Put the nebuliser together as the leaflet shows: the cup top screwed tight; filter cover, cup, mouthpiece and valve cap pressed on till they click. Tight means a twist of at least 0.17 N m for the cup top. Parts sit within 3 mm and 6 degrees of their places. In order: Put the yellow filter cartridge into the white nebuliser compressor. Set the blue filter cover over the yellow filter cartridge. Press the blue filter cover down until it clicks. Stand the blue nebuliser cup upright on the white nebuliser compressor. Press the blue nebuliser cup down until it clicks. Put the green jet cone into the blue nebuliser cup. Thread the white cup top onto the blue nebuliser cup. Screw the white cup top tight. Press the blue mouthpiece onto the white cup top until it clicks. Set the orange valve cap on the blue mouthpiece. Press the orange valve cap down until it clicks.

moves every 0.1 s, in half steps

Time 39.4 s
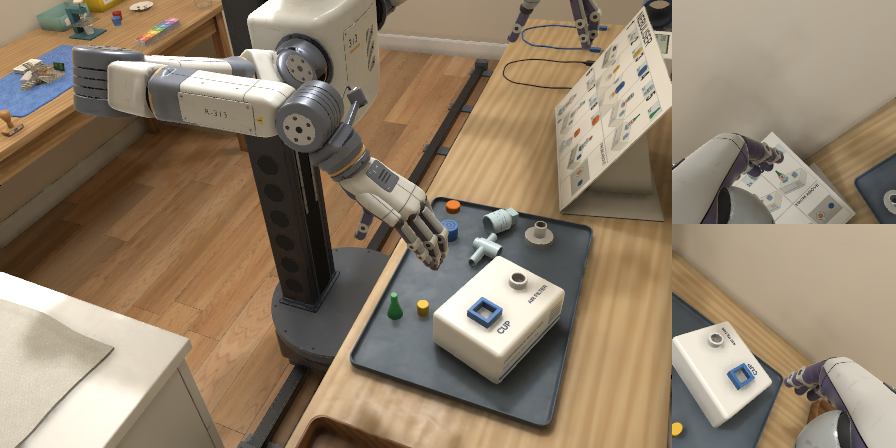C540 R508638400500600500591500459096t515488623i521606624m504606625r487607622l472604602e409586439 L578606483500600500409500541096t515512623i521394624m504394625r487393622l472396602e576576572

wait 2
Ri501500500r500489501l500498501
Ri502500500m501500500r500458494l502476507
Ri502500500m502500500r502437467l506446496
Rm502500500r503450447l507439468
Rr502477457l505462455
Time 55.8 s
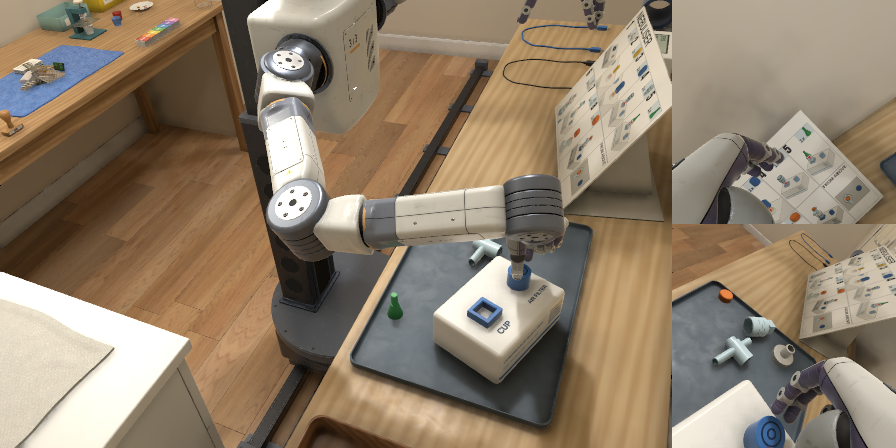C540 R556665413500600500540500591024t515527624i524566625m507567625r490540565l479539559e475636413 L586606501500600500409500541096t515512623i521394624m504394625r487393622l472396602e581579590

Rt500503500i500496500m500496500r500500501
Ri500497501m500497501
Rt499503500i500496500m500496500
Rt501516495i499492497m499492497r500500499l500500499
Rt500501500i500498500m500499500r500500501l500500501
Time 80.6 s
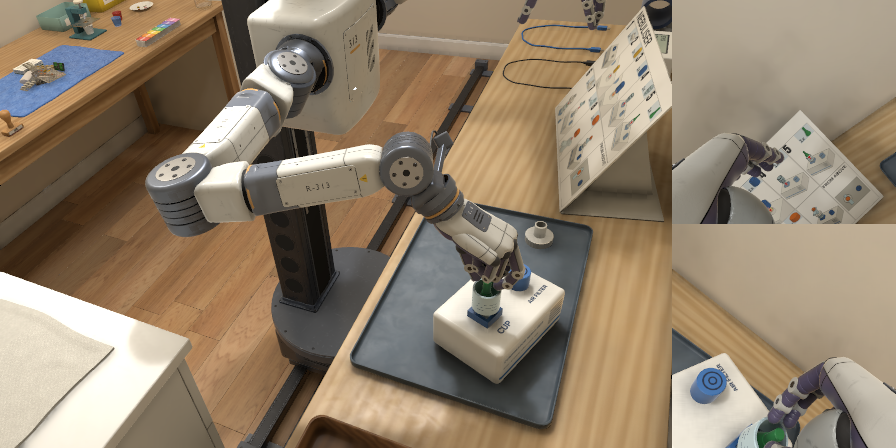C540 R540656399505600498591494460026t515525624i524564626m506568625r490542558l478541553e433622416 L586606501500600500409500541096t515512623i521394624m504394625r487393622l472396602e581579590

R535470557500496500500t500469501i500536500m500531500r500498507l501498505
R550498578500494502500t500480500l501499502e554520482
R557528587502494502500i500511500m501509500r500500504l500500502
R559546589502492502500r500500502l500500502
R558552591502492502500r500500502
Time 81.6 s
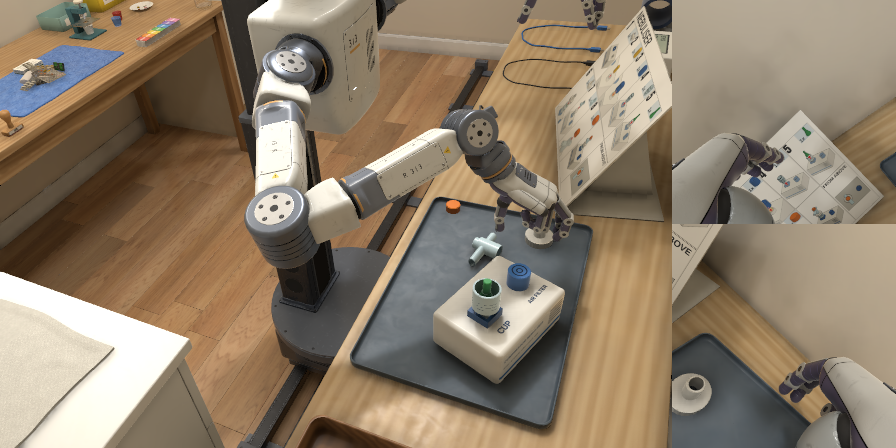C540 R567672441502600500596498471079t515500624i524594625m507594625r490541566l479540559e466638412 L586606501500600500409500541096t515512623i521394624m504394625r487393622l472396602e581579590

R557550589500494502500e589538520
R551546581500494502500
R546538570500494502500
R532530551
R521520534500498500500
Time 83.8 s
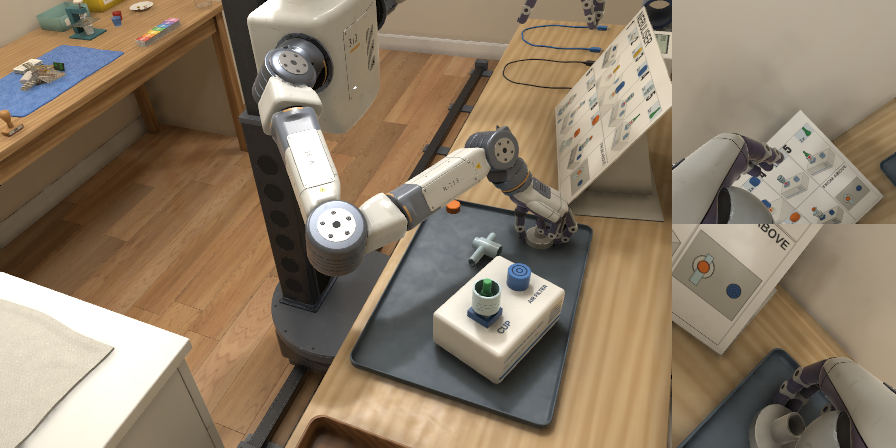C540 R579693458500600500597500476048t515514624i524577625m506577625r490540566l478539560e484652419 L586606501500600500409500541096t515512623i521394624m504394625r487393622l472396602e581579591

Rt501503500i500499500m500499500
R500498500t501510499i499497499m500498499r500500498l501501498
R498486500t501516498i499494499m500496498r500500497
R496470496502496500500i499493499m500494498l501501497
R491456487502474500500t500514498i500491499m500492498r500500497
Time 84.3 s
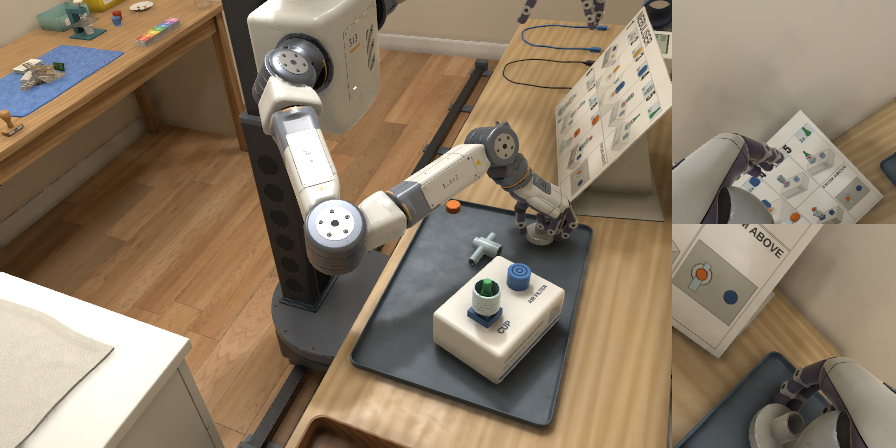C540 R578690458500600501598500478046t515516624i524577625m507577625r490540563l479540557e484651419 L586606501500600500409500541096t515512623i521394624m504394625r487393622l472396602e581579591

R484448475500452502500r500500497l500500498
R475450460500436502500r500500497l500500498
R470454451500432500500t501515498r500500497l500500498
R467460445500430498500
R467460445500428498500r500501497l500501498
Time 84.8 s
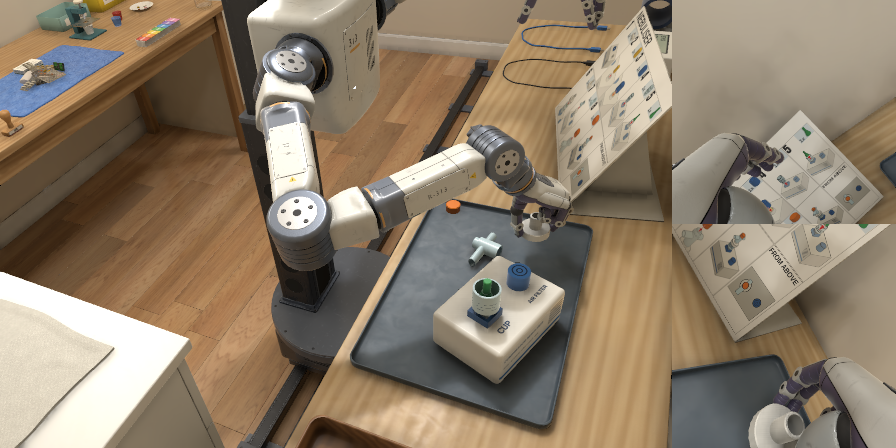C540 R572679448500600500595500531045t515516624i524576625m507576625r490540559l479540554e473641414 L586606501500600500409500541096t515512623i521394624m504394625r487393622l472396602e581579591

R467462445502428500500
R466462447502428500500
R464464447500428500500m499493499r500501498l500501498
R464462447500428500500e516482497
R465462445500426500500
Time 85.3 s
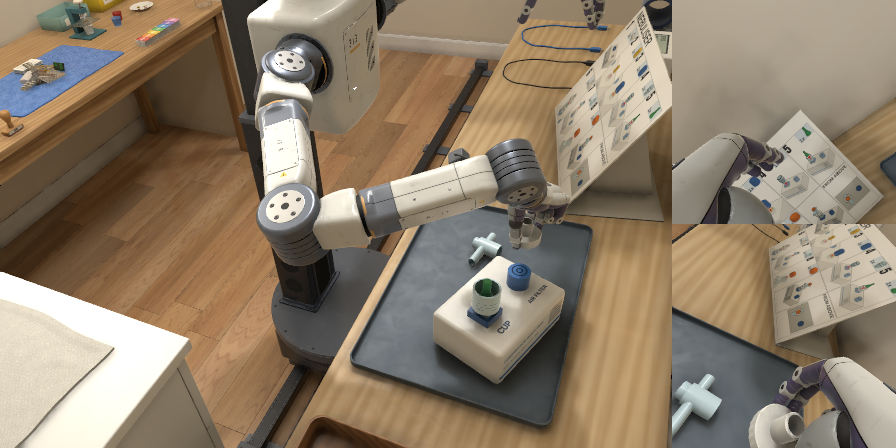C540 R563669434500600500561500579045t515516624i524576625m506576625r490542556l478542551e471637412 L586606501500600500409500541096t515512623i521394624m504394625r487393622l472396602e581579591

R467462445500428502500
R466464447500428502500
R466464447500428502500
R465464445500428500500
R466464447498430502500e546462506
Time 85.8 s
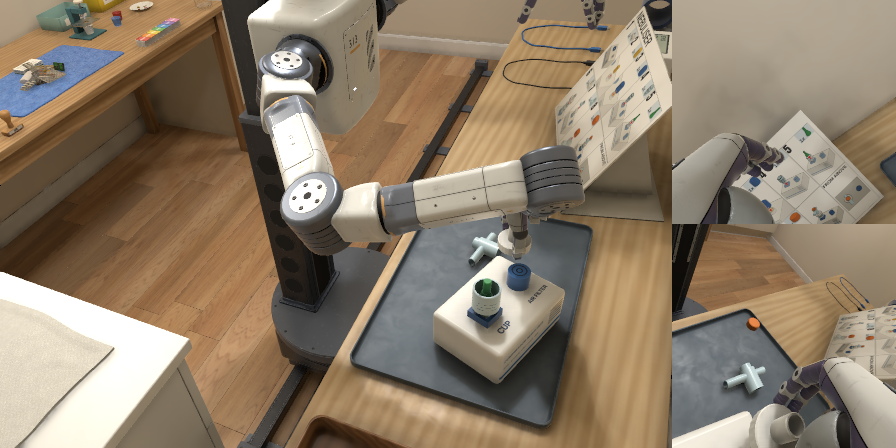C540 R555660421501600501506499600045t515516624i524576625m506576625r490542556l478542551e481634413 L586606501500600500409500541096t515512623i521394624m504394625r487393622l472396602e581579590

R472470455498440502500e536450503
R477474464498450502500e520428500
R479480468498456502500e512414501 Le500500500
R479478468498458502500e512398505
R479480468500460500500e513400511
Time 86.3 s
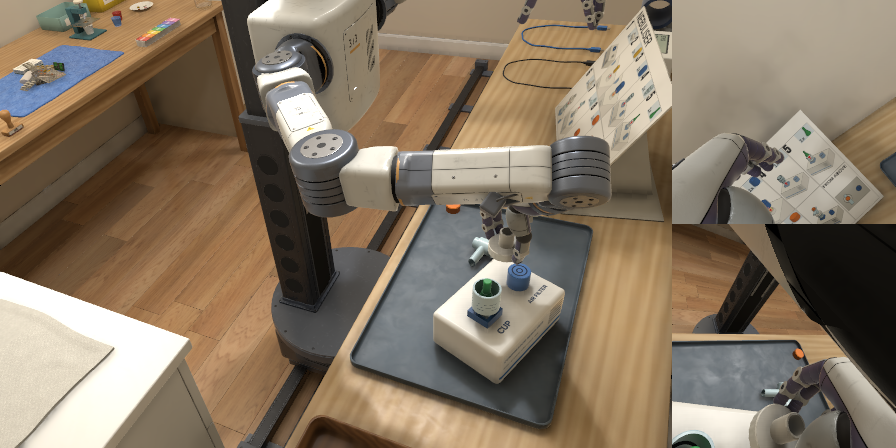C540 R549654412500600500465500594045t515516624i524576625m506576625r490542556l478542551e486616414 L586606501500600500409500541096t515512623i521394624m504394625r487393622l472396602e581579591

R481480468500460500500e516402519
R479480466500460500500e522406526
R477478464498456502500e529406535
R473478462498452502500e533412541
R473482460498450500500e529428539
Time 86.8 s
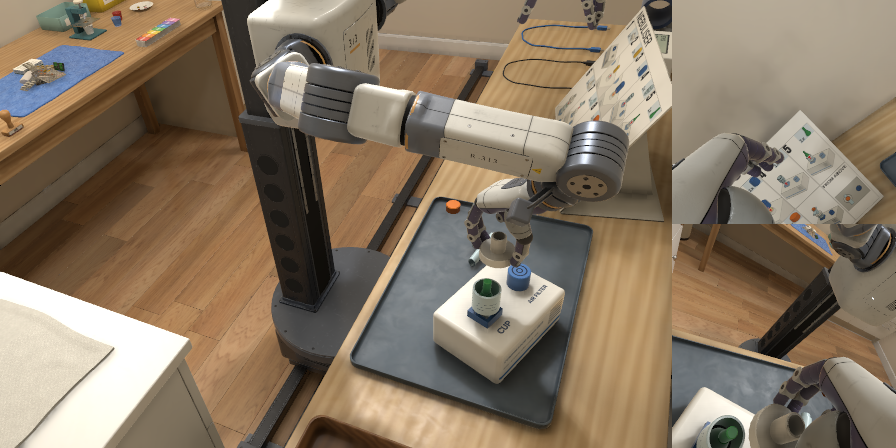C540 R544649404500600500433500575045t515516624i524576625m506576625r490542556l478542551e491593421 L586606501500600500409500541096t515512623i521394624m504394625r487393622l472396602e581579590

R471494459498450500500e516460521
R475510464500456500500
R484524477500472502500
R493526487
R500516496500498502500
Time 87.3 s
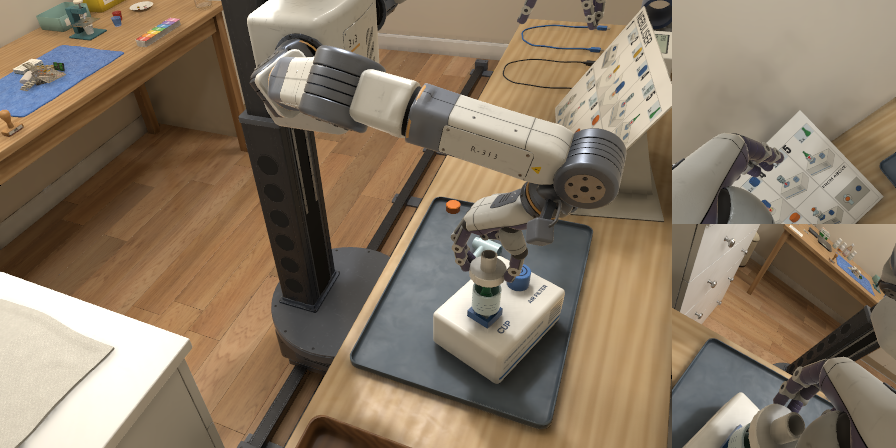C540 R540652398500600500417500556045t515516624i524576625m506576625r490542556l478542551e493589423 L586606501500600500409500541096t515512623i521394624m504394625r487393622l472396602e581579590

hold
R500500502
hold
hold
R502506498
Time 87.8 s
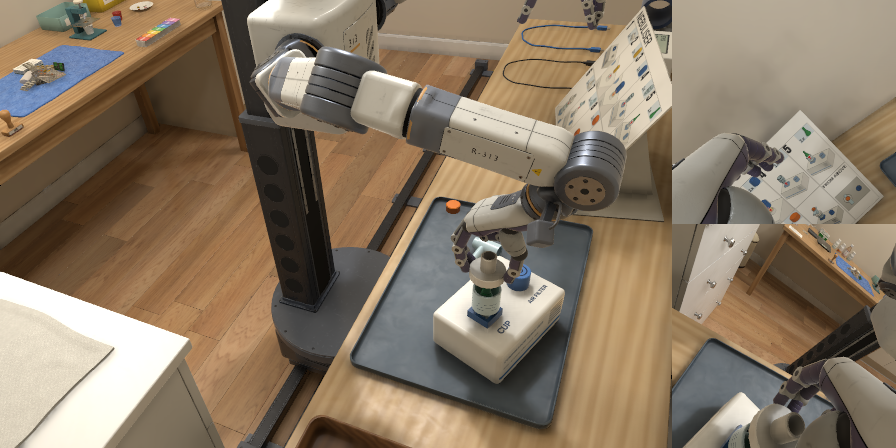C540 R540652398500600500417500556045t515516624i524576625m506576625r490542556l478542551e493590423 L586606501500600500409500541096t515512623i521394624m504394625r487393622l472396602e581579591

R502512498e499516494
R502520498e497520492
R500522498e495522490
R500524500e497518492
R500522500e497518492
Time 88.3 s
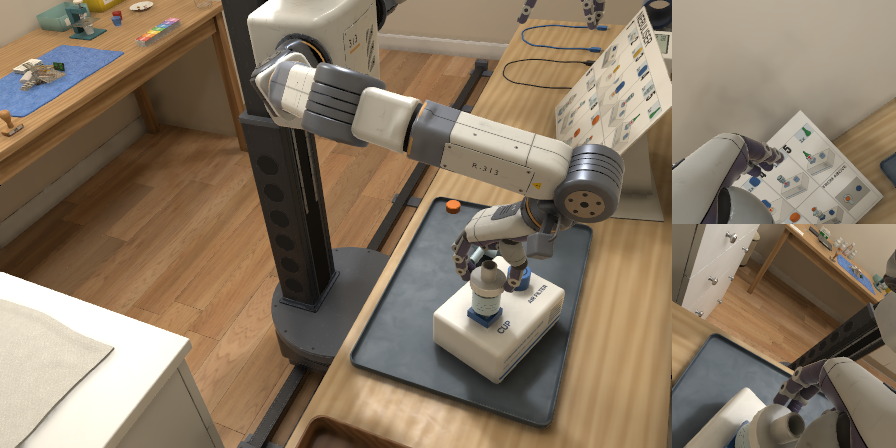C540 R540657398500600500417500556045t515516624i524576625m506576625r490542556l478542551e493594421 L586606501500600500409500541096t515512623i521394624m504394625r487393622l472396602e581579591

R500522500e497520492
R500522500
hold
R500506500
hold
hold
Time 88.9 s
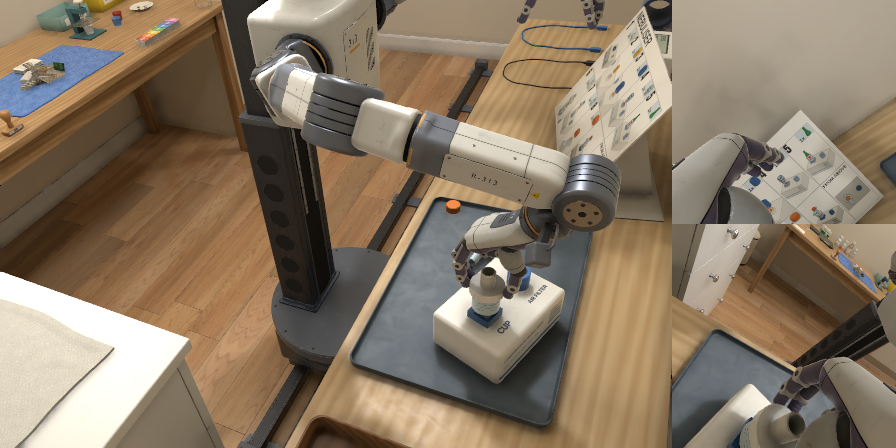C540 R540660398500600500417500556045t515516624i524576625m506576625r490542556l478542551e492597420 L586606501500600500409500541096t515512623i521394624m504394625r487393622l472396602e581579591

R502504500500542500500t502517497i498491499m501493498r500501499e485528487
R502504500500586500500t502518497m501492498
R500504498500614500500m500492498e446548469
R500504498500618500500
R500504498500620500500
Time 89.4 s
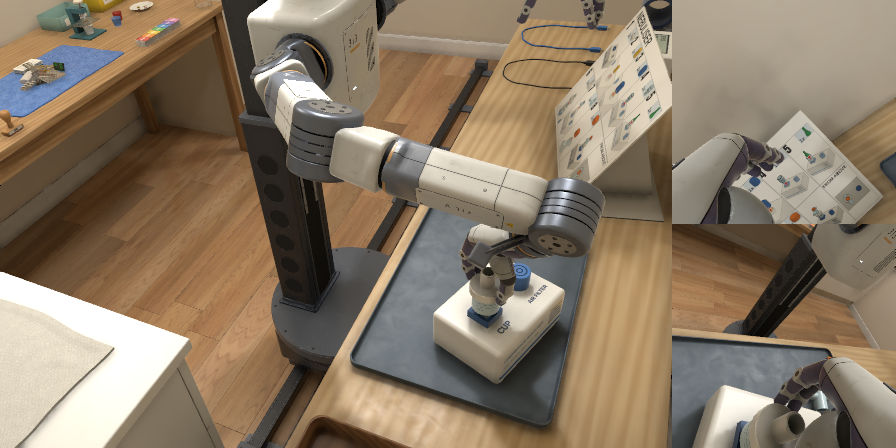C540 R540660398500600499467500594045t515516624i523576625m507576625r490543556l478542551e484605415 L586606501500600500409500541096t515512623i521394624m504394625r487393622l472396602e581579591

R500504498500620498500
R500504498500618498500
R500504498500618498500e372536489
R500504498500620500500
R500504498500620500500
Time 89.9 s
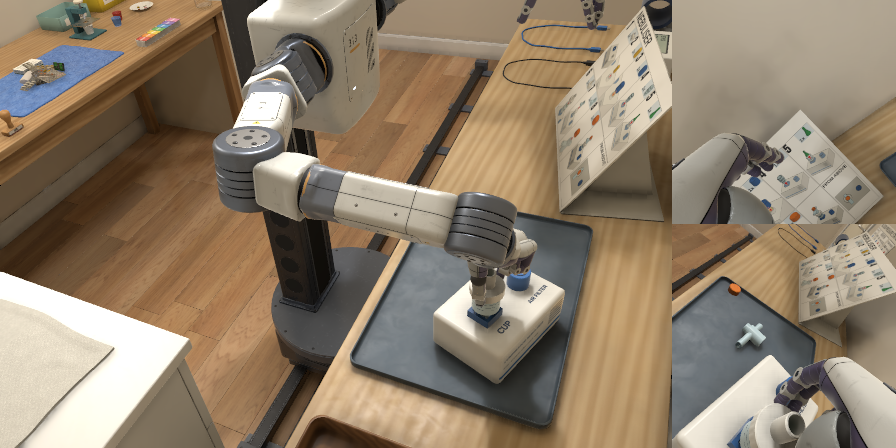C540 R540660398499600499560501580045t515516624i523576625m507576625r490543555l478542551e457611411 L586606501500600500409500541096t515512623i521394624m504394625r487393622l472396602e581579591

R500504498500618498500
R500504498500614498500
R500504498500608498500
R500504500500602498500
R500504500500598500500
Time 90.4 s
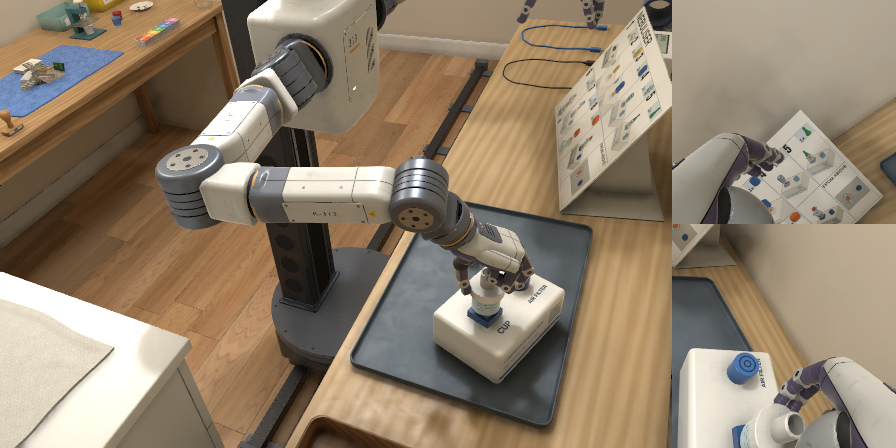C540 R540660397500600500600500501045t515516624i523576625m507576625r490543555l478542551e437618414 L586606502500600500409500541096t515512623i521394624m504394625r487393622l472396602e581579591

R500506500500598500500
R500506500500600500500
R500504500498604500500e527480494
R500504500500610502500
R500504500500614502500e571454486
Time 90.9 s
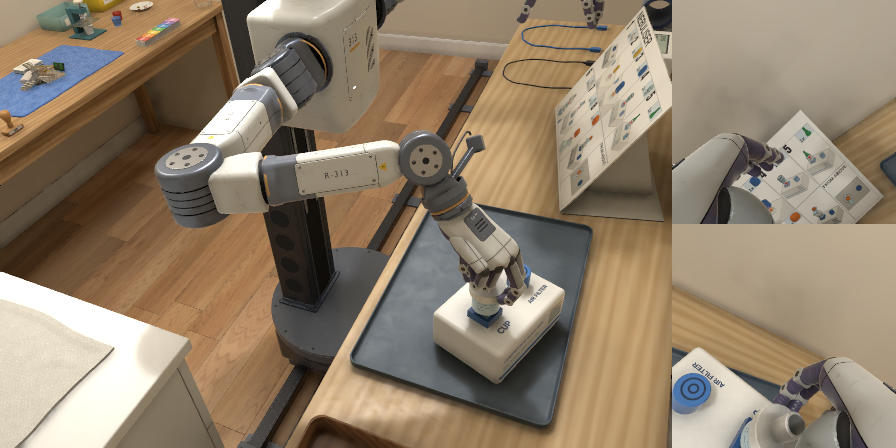C540 R540660397500600501567500426045t515516624i523576625m507576625r490543555l478542551e440616414 L586605501500600500409500541096t515512623i521394624m504394625r487393622l472396602e582578591

R500506500500618502500
R500504498498620502500e605446491
R500504500498620502500
R500504500500618502500e612454505
R500504500500618502500e607462511
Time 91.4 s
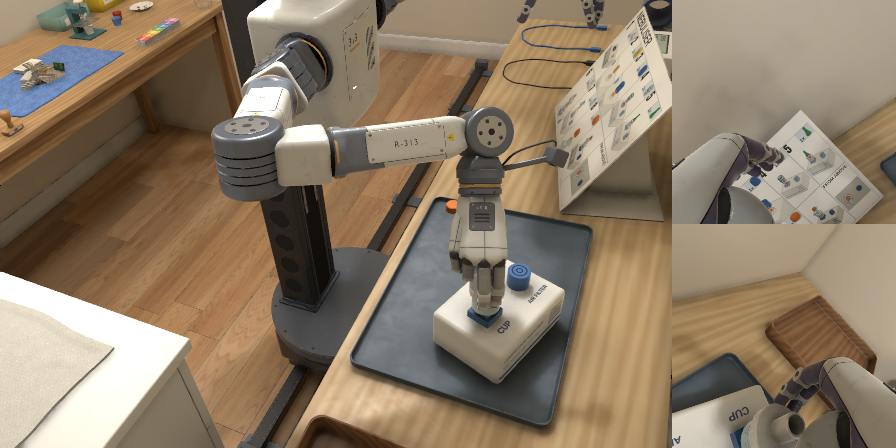C540 R540660398501600500476501403045t514516624i523576625m507576625r490543555l478542551e463605412 L586606502500600500409500541096t515512623i521394624m504394625r487393622l472396602e581579591

R500504500500618502500
R500504500500618502500e591488516
R500504500502618502500e583494517
R500504500502614502500e568482522
R500504500500596502500e554480521
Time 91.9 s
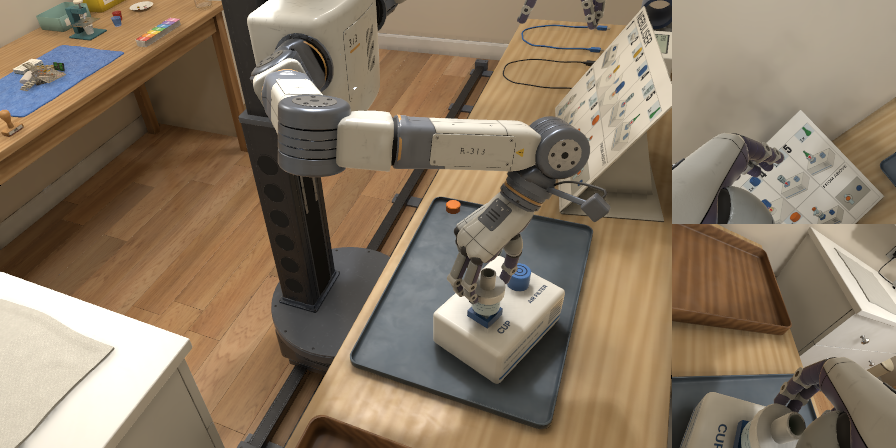C540 R540661398500600500406501465045t514516624i523576625m507576625r490543555l478542551e484601416 L586606501500600500409500541096t515512623i521394624m504394625r487393622l472396602e581579590

R500502500500574500500e539484515
R500502500500542500500
hold
hold
hold
Rt501514498i499493499m500494499
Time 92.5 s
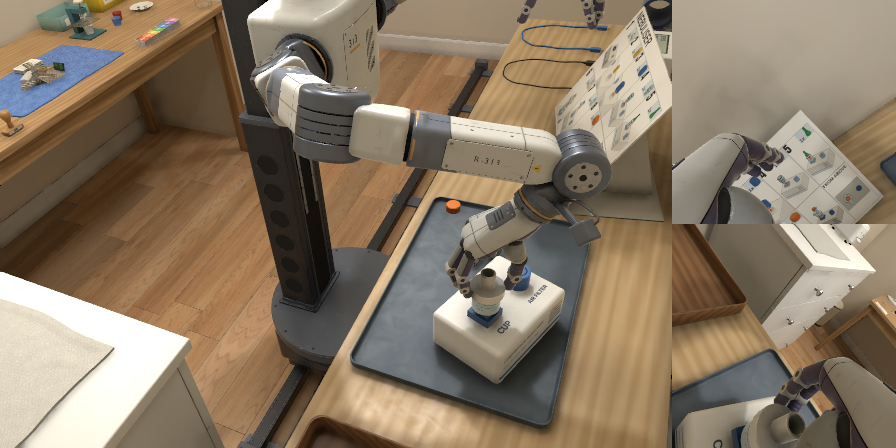C540 R540661398500600500400500498046t514516624i523576625m507576625r490543555l478542551e488599418 L586606501500600500409500541096t515512623i521394624m504394625r487393622l472396602e581579590

Rt500505500i500498500m500498500
Rt500499500i500501500m500501500
R500504498500494500500t500497500i500503500m500503500
R500504498500458500500t500495500i500505500m500505500
R500502498500416500500t500492500i500509500m500509500r500499504l500498504e464482495
R500498500500390500500t501495500i500506500m500506500l500499503
R498498502500384500500r500498507l501498506
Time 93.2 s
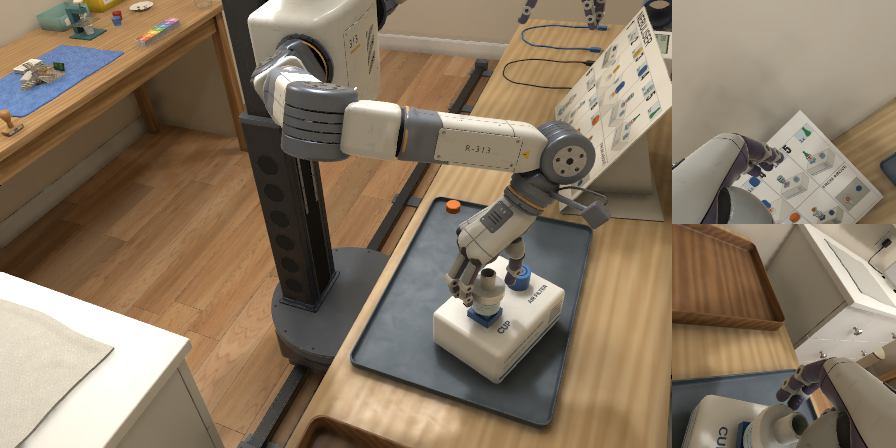C540 R540661397500600500411500455062t515508624i524585626m507585625r490542559l478540554e483596417 L586606501500600500409500541096t515512623i521394624m504394625r487393622l472396602e581579590

R498500502500384500500r500499503l501500503e421498485
R500502500500384500500r500500502l500500503
R502502500502384500500t500501500r500500502l500500502e397544479
R502500500500384500500
R500500500500384500500r500500502e387580486
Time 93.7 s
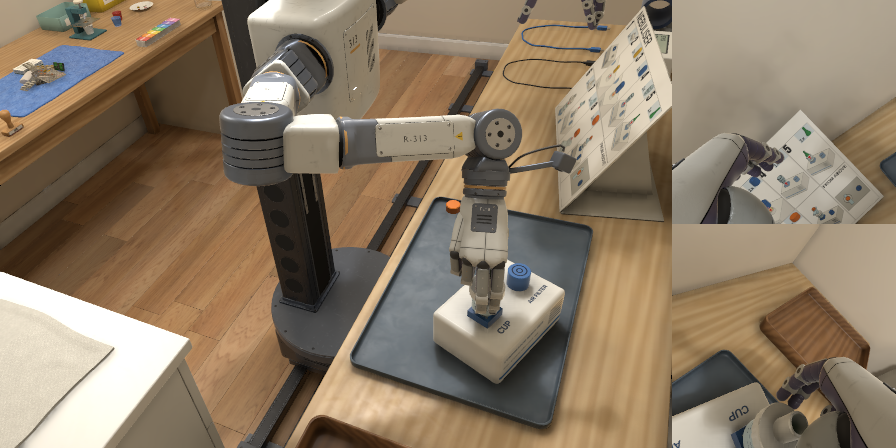C540 R540661398500600501488501401062t515508624i524585626m507585625r490541564l478540558e461603413 L586606501500600500409500541096t515512623i521394624m504394625r487393622l472396602e581579591

R500498500500384498500r500500502l500500501
R496500498500384500500
R498500498500386498500
R500500498500390498500
R500500498502396498500r500500501
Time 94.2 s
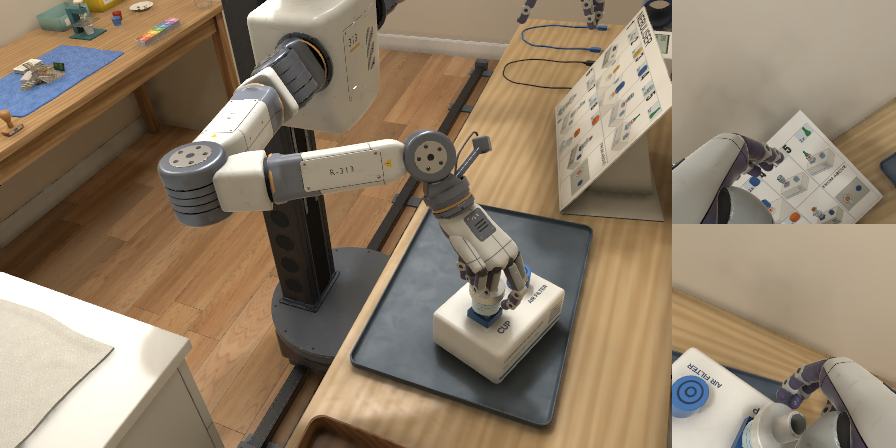C540 R540661398499600500575500434062t515508624i524585626m507585625r490541565l478540559e438617414 L586606501500600500409500541096t515512623i521394624m504394625r487393622l472396602e582579591

R500502498502400500500
R500502498502402498500l501499501
R502500498502402498500
R500500498500400498500
R500498498500398500500
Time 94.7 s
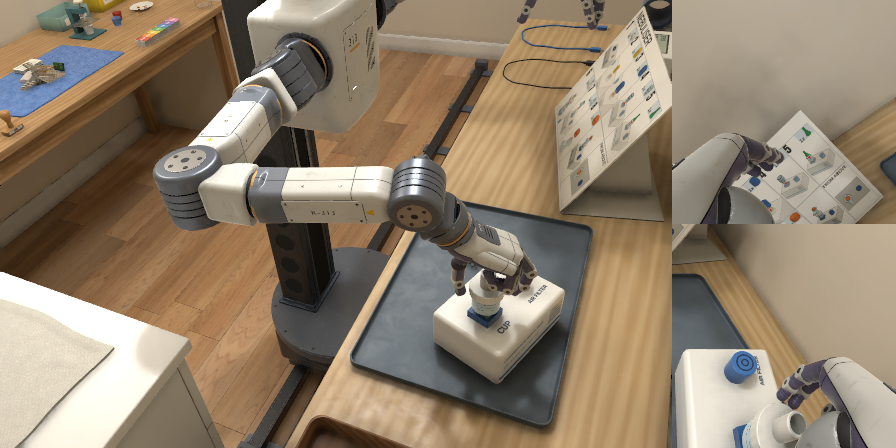C540 R540661397499600500599501511062t515508624i524585626m507585625r490541566l479539560e438618414 L586606501500600500409500541096t515512623i521394624m504394625r487393622l472396602e581579591

R500500500500392500500
R502500502500388500500e590470486
R502500502500384498500
R502498500500382498500
R502500500500382500500
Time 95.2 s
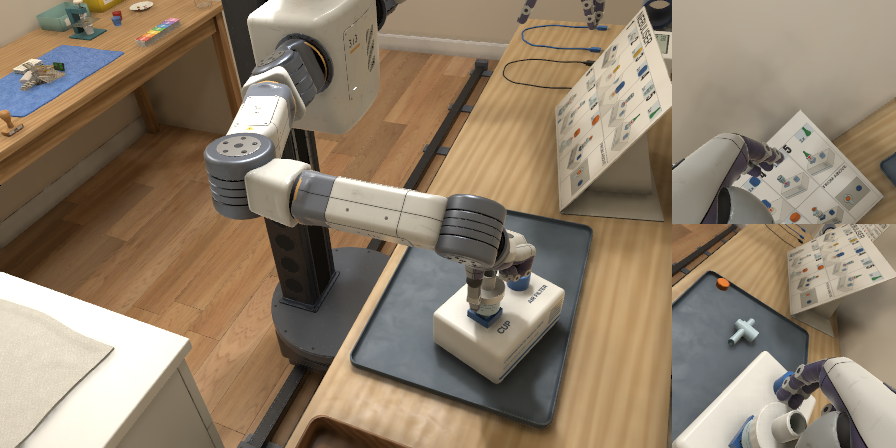C540 R540661397500600500551500586062t515508624i524585626m507585625r490541566l479539560e459612411 L586606501500600500409500541096t515512623i521394624m504394625r487393622l472396602e581579590

R500500500500382502500e622484508
R500500500500382502500e617480516
R500500500500384502500
R500502500500388502500e584470527
R498502500498394502500e570450528
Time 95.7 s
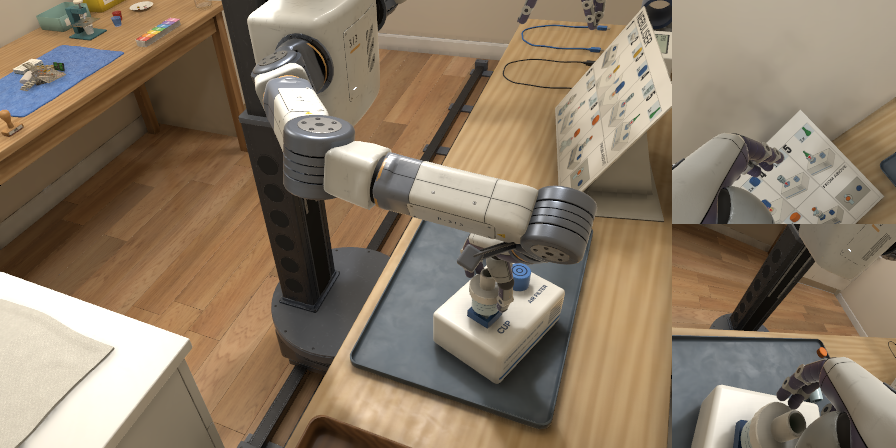C540 R540661398501600501458500591062t515508624i524585626m507585625r490541566l479539560e484608415 L586606501500600500409500541096t515512623i521394624m504394625r487393622l472396602e581579590

R498498498498408502500e550444528
R498498500498426502500e530460521
R500500500500452502500
hold
hold
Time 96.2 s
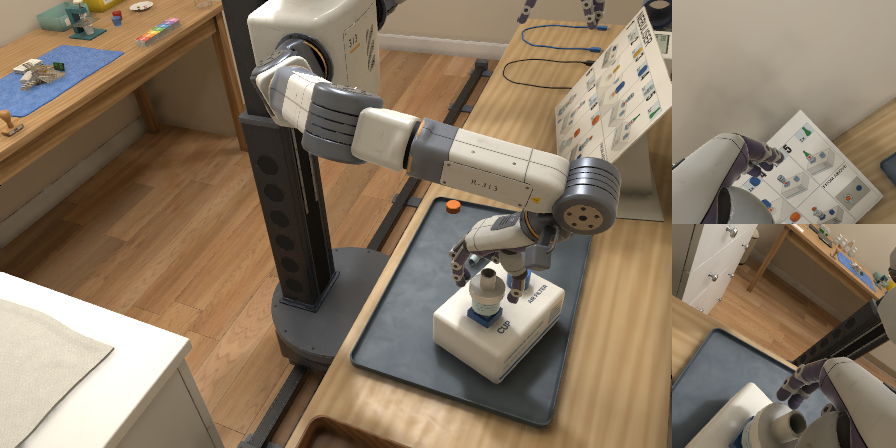C540 R540661398500600500417500556062t515508624i524585626m507585625r490541566l479539560e492600419 L586606501500600500409500541096t515512623i521394624m504394625r487393622l472396602e581579590

hold
hold
Rt500508500i500492500m500492500
R500500500500498498500t500512500i500488500m500488500
Rt500512500i500488500m500488500
R500500500500508500500t500506500i500497500m500499500
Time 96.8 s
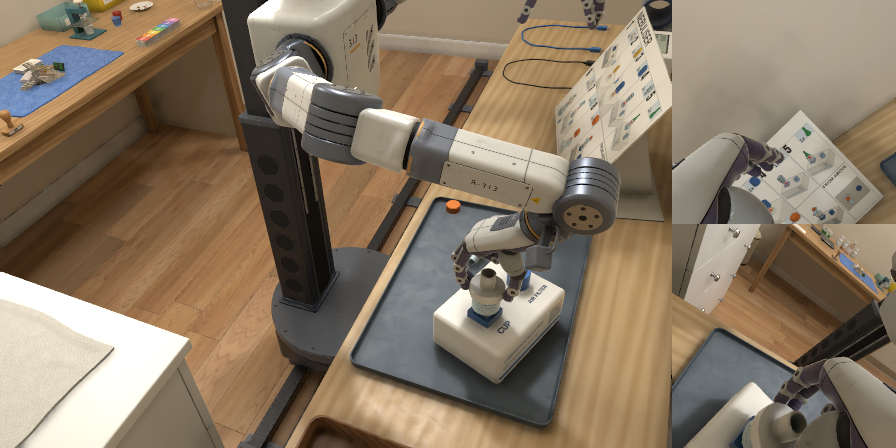C540 R540661398500600500417500555047t515516625i524577626m507578626r490541566l479539560e491600419 L586606501500600500409500541096t515512623i521394624m504394625r487393622l472396602e581579591

R500500500500544500500t500504499m500497498r500500499l500500499
R500502500500584500500t501511498i499495499m499494498r500500497l500500497
R500502500500608500500t501516497i499492498m499491497l501500497e448530477
R500500500500614500500m500492498r500500497
R500500500500616500500t501517497i499490498m500490498r500500497l501501497
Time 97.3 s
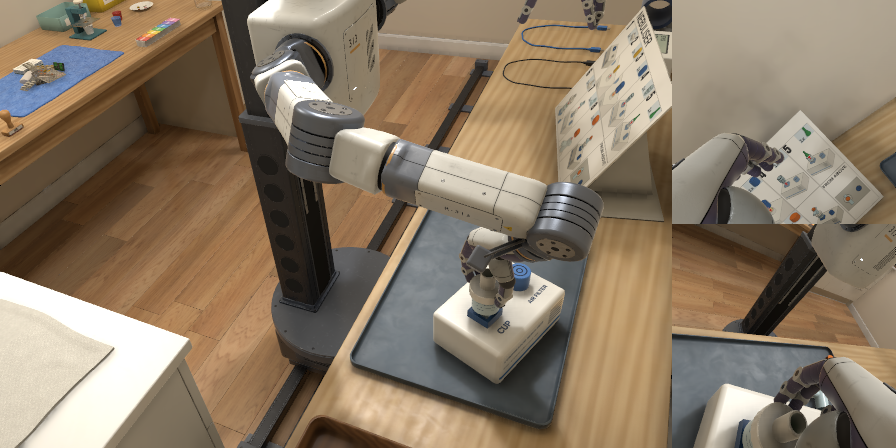C540 R540661398500600499467500594045t515517624i524577625m506577625r491540563l479539557e484605415 L586606501500600500409500541096t515512623i521394624m504394625r487393622l472396602e581579591

R500500500500616500500i499490499e394526477
R500500500500616500500r499500497l500500498
R500500500500616500500r499500497l500500498
R500500500500616498500
R500500500500616498500r500501497l500501498e385520506
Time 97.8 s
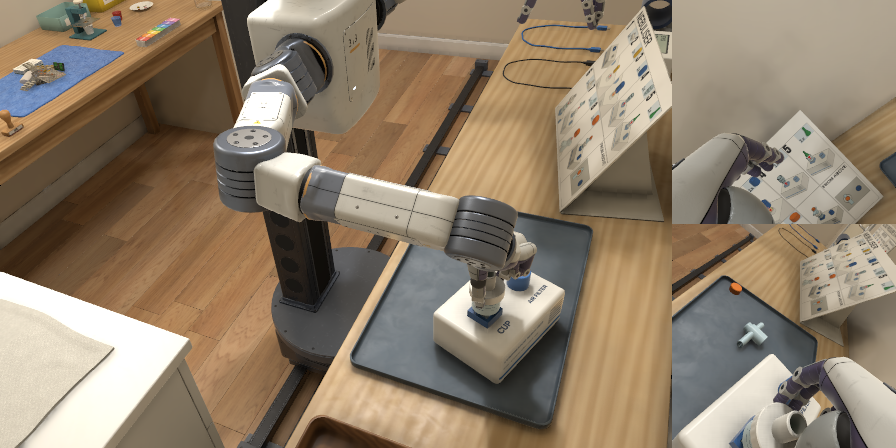C540 R540661398499600500559501580045t515517624i524576625m506576625r490540559l479540553e457610411 L586606501500600500409500541096t515512623i521394624m504394625r487393622l472396602e581579591

R500500500500614498500
R500502500500612500500
R500502500500606500500t502518497r500501499l500501499
R500500500500602500500
R500500500500598500500
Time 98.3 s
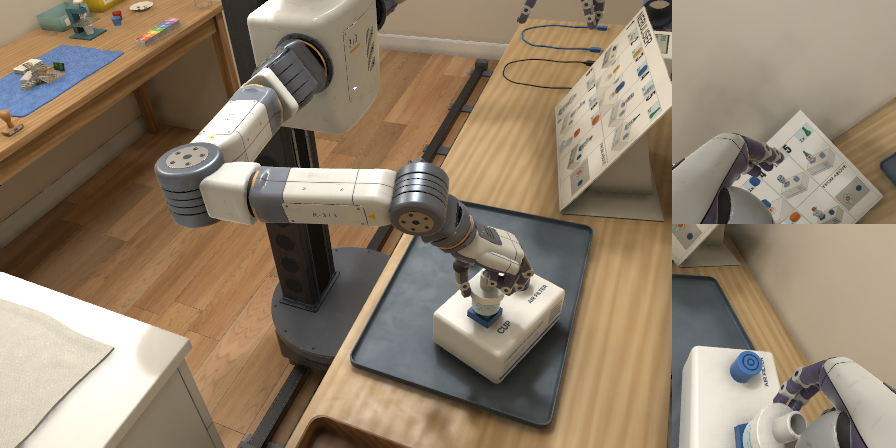C540 R540661398499600500600501502045t515517624i524576625m506576625r490542557l478541552e437617414 L586606501500600500409500541096t515512623i521394624m504394625r487393622l472396602e581579591

R500502500500596500500r500501499l500501499
R500502500500598500500
R500502500500600500500
R500502500500602502500
R500500500500600502500
